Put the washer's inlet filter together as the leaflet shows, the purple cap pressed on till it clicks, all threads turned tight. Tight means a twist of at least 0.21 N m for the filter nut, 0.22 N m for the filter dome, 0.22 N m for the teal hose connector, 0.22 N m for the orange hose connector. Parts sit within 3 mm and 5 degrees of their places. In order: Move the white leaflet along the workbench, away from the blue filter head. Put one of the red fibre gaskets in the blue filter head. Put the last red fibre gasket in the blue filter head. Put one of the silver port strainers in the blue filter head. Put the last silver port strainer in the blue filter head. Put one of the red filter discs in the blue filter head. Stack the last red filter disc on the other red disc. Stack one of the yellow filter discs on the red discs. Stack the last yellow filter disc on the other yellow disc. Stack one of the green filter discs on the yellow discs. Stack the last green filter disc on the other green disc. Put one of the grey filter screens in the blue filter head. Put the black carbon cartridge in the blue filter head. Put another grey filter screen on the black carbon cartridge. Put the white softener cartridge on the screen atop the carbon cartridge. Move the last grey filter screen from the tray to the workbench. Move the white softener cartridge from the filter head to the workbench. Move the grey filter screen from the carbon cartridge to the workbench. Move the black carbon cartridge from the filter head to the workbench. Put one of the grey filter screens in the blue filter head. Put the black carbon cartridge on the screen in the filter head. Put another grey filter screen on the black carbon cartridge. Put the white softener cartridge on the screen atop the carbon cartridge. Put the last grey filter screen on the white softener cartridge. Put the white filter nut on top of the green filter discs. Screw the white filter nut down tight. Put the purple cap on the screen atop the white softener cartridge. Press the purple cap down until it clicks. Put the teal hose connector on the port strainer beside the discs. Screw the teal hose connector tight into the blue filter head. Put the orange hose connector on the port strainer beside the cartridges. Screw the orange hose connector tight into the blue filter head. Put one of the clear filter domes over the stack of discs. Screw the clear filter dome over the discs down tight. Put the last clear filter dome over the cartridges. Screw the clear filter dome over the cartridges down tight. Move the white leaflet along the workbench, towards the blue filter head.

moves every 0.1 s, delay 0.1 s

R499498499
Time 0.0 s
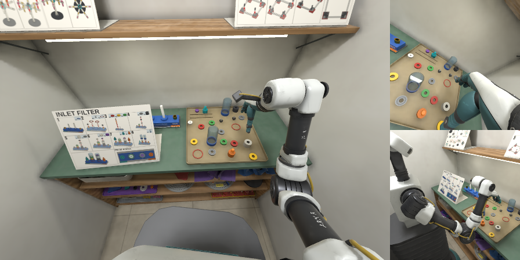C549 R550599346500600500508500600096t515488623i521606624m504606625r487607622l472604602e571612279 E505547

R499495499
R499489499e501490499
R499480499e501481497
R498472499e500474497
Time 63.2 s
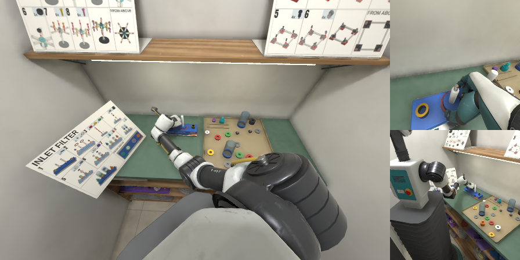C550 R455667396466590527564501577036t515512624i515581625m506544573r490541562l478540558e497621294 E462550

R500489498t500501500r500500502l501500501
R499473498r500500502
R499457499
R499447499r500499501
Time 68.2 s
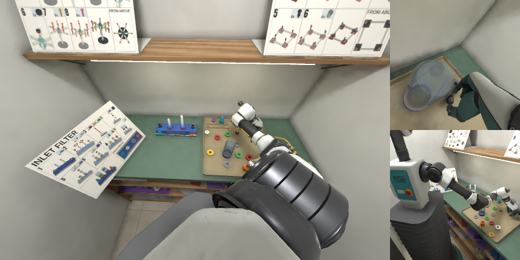C550 R591674392500600499598500522016t515525624i515568625m506543574r490540566l479539559e571608305 E462550

Rt501508498i501492498m500500498r500500498l500501499
Rt500502500i500498500m500500499r500499500l500501500
Rt500506499i500494499m500500498r500500499l501500499
Rt499496501i499504501m500500501r500500501l501500501
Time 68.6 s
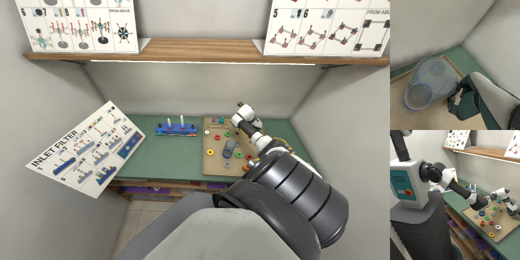C550 R591674392500600500598500522009t516530624i516564625m506543573r490540565l478539559e571609306 E462550

hold
Rt500502501i500498501l500500501
Ri500497500
Rt500505500i500495500
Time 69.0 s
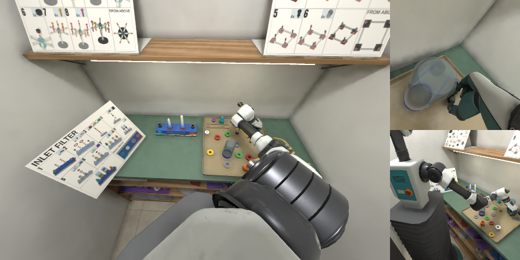C550 R591674392500600500598500522009t515530624i515565626m506543574r490540566l479539560e571609305 E462550

Rt500505500i500495500
Rt500505500
Ri501494500
Rt500501500i500497500
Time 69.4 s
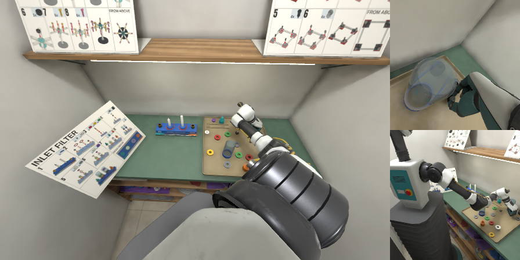C550 R591674392500600500598500522003t515534625i515560626m506543574r490540566l479539560e571609306 E462550

Rt500505498i501494498r500500499l500500499
Rt501510496i502491496m500500497r500500497l500500497
Ri501492497l501500497
R499493499501500500500t501510497i501491497m500500497r500500497
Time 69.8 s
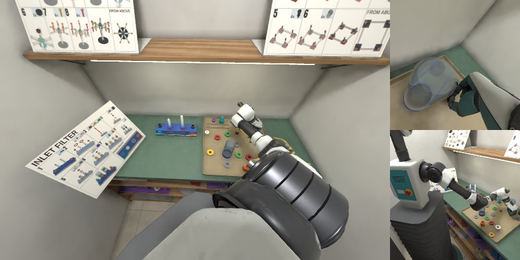C550 R592674392500600500598500522001t515535624i516559625m506543572r490540564l478539558e571609306 E462550

R499484499502500499500m500500497r500500497l501501498
R490476499505499499500m500500497l501500498
R475473498509498499500m500500497r500500497l500500498
R459475498511498499500m500500497l500500498
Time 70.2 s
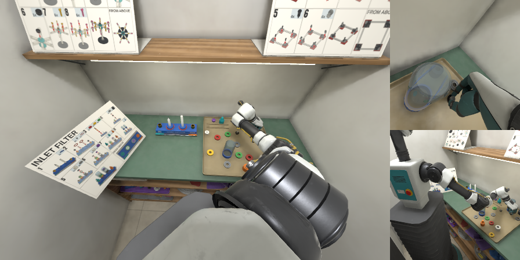C550 R589668392501600504597498523001t515536624i516559625m506544569r490540561l479540555e577605303 E462550

R448479499510498499500m500500497r500501497l500500498
R441484500507498499500
R438486501505498499500m500500497r500501498l500501498
R438488502504498499500
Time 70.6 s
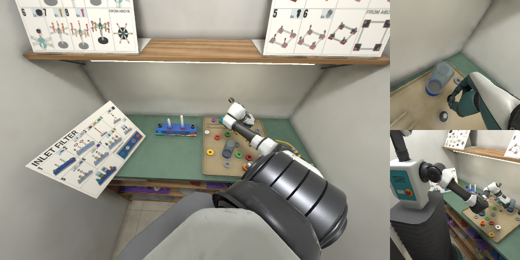C550 R569661392502599517597494525001t515536624i516559625m506544565r490541558l479540553e570613301 E462550

R438490502503498500500
R439492502502498500500m500501499r499501499l500501499
R439492502
R438493502500498499500
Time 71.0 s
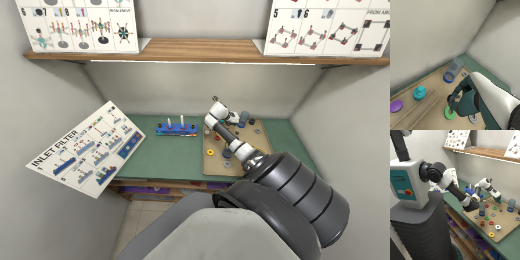C550 R549658392502598520596493527001t515536624i516559625m506544563r490541557l478541551e554621301 E462550

R438493502499498499500
R438495502498498500500
R439495502497498500500
R440496502495498500500
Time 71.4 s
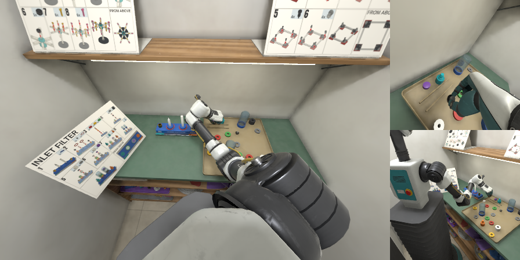C550 R522656393502598519595492529001t515536624i516559625m506545563r490542556l478541551e525624304 E462550

R439497502493498501500
R445500502491498501500
R454503502488497502500
R469503502489498501500
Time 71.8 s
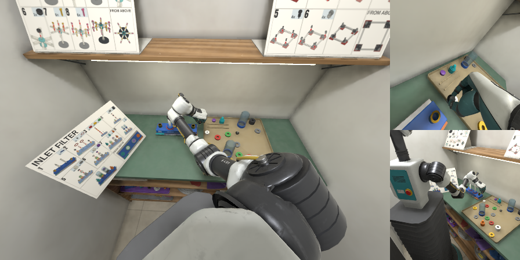C550 R499656394501600508594496533001t515536624i516559625m506545563r490542556l478541551e505615309 E462550

R484501500494499501500
hold
R500499498
hold
